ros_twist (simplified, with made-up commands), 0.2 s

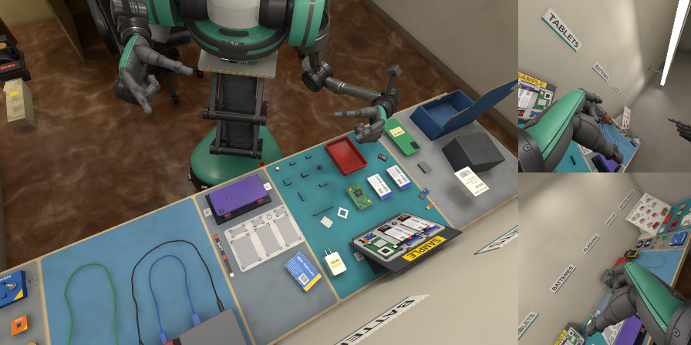R 475 -79 363, 46 87 -18, 88 -48 -8, 72, tips 15 -12 123, 15 105 124, 6 44 75, -10 40 66, -22 39 60. L 394 333 219, 33 -94 -2, -89 -31 -35, 72, tips 15 12 123, 15 -105 124, 6 -44 75, -10 -40 66, -21 -39 60. Base. Camera 852 112 754, -48 1 -88, -9 99 6

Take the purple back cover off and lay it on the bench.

right_twist: {linear: {x: 0.000, y: 0.000, z: 0.000}, angular: {x: 0.00, y: 0.00, z: 0.00}}
right_gripper: {position: 0.072}
right_thumb: {thumb_x: 0.000, thumb_y: 0.000, thumb_z: 0.000}
right_index: {index_x: 0.000, index_y: 0.000, index_z: 0.000}
right_middle: {middle_x: 0.000, middle_y: 0.000, middle_z: 0.000}
right_ring: {ring_x: 0.000, ring_y: 0.000, ring_z: 0.000}
right_little: {little_x: 0.000, little_y: 0.000, little_z: 0.000}
left_twist: {linear: {x: 0.000, y: 0.000, z: 0.000}, angular: {x: 0.00, y: 0.00, z: 0.00}}
left_gripper: {position: 0.072}
left_thumb: {thumb_x: 0.000, thumb_y: 0.000, thumb_z: 0.000}
left_index: {index_x: 0.000, index_y: 0.000, index_z: 0.000}
left_middle: {middle_x: 0.000, middle_y: 0.000, middle_z: 0.000}
left_ring: {ring_x: 0.000, ring_y: 0.000, ring_z: 0.000}
left_little: {little_x: 0.000, little_y: 0.000, little_z: 0.000}
cmd_vel: {linear: {x: 0.144, y: -0.224}, angular: {z: 0.34}}
